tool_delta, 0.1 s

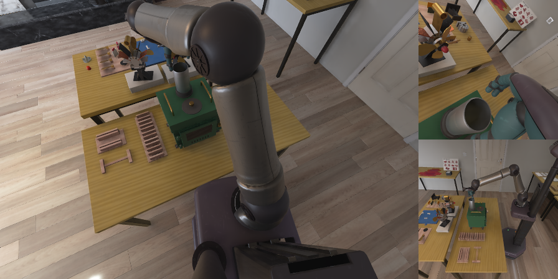R -118 466 594, 0 100 0, 59 0 81, 76, tips 15 1 125, 23 93 125, 7 93 125, -10 40 66, -22 39 60. Base. Camera 882, 0 88 47, 100 0 0

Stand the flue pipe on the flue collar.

R497496490500500500499t500500500i500500500m500500500r500500500l501500499 B500500500
